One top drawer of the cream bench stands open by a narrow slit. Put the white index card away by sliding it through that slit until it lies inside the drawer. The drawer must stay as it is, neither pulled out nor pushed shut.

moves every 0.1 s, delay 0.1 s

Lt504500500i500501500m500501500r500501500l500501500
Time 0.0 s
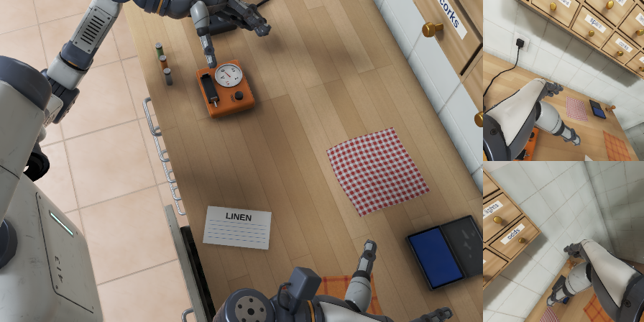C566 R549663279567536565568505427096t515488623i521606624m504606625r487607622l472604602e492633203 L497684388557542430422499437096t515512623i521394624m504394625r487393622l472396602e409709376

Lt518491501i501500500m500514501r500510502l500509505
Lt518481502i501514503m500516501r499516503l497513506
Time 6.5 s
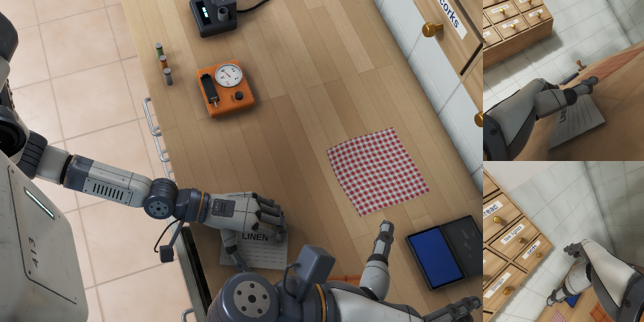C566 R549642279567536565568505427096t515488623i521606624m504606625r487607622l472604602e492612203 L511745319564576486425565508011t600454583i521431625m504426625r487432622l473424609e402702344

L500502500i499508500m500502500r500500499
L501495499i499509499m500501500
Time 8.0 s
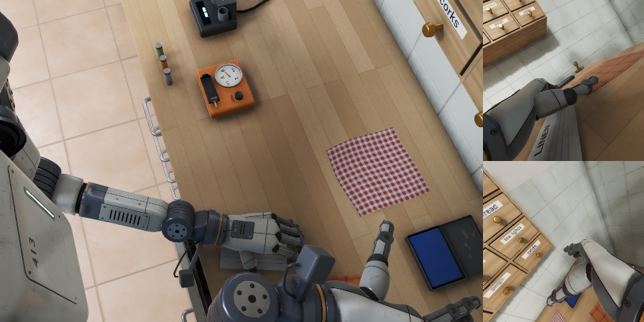C566 R549642279567536565568505427096t515488623i521606624m504606625r487607622l472604602e492612203 L520746309564576488424564507010t600454583i521432626m504426625r487431622l473424609e409705331

Li500506499r501508499
Lr501509499
Li501505498r501508498e501500504
Li501504498r500507498
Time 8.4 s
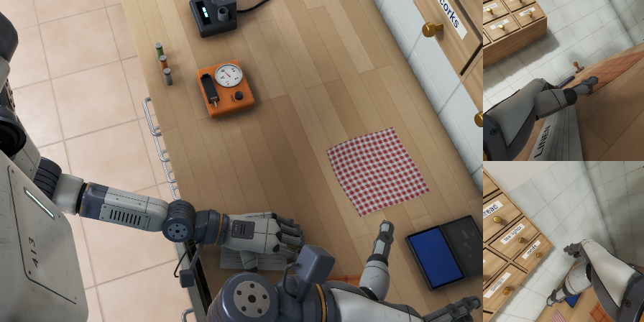C566 R549642279567536565568505427096t515488623i521606624m504606625r487607622l472604602e492612203 L520745309564576488424565507010t600454583i521434626m504426625r488433622l473424609e409705331

Li501502498r500506497e501500506
Li500501499r499505497
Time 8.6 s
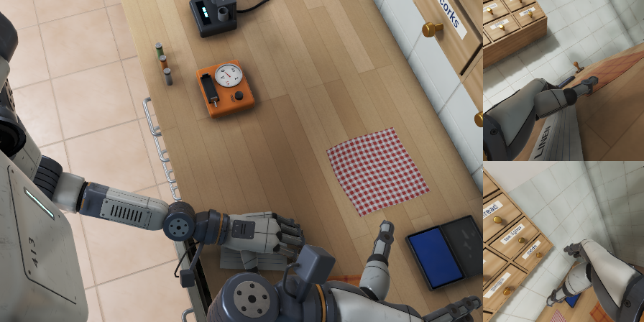C566 R549642279567536565568505427096t515488623i521606624m504606625r487607622l472604602e492612203 L520745309564576488424565507009t600454583i522434625m504426625r488433622l473424609e409705332

Li499500500r499504498e501500509
L497507500i498500502e502500513
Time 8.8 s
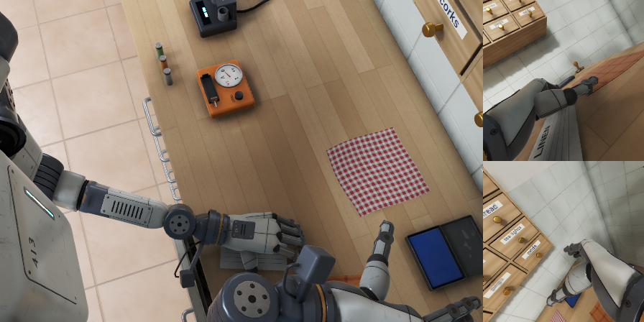C566 R549642279567536565568505427096t515488623i521606624m504606625r487607622l472604602e492612203 L520746309564576488424565507010t600454583i522433624m504426625r488432621l473424609e410705333

L493507501i498503501r500505499e498500513
L486508502r501506500e491499510
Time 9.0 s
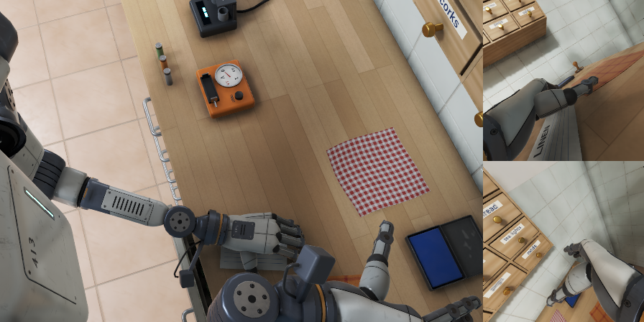C566 R549642279567536565568505427096t515488623i521606624m504606625r487607622l472604602e492612203 L520746309563576488424564507010t600454583i521432625m504426625r487431621l473424609e410705336

L479507503499498502500i500506500r502508500e483498505
L473507503499496502500i501509499r502508500e477496501
